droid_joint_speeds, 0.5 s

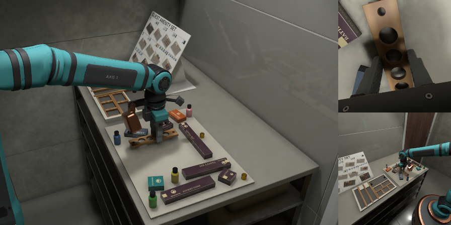R joints -24 -2 115 0 67 -163, 567 219 36, 0 0 -100, 12 -99 0, 39. Camera 311 -718 744, 26 81 -53, 95 -31 1

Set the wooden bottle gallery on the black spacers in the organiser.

[-0.21, 0.07, -0.24, 0.00, 0.16, 0.95, 0.73]
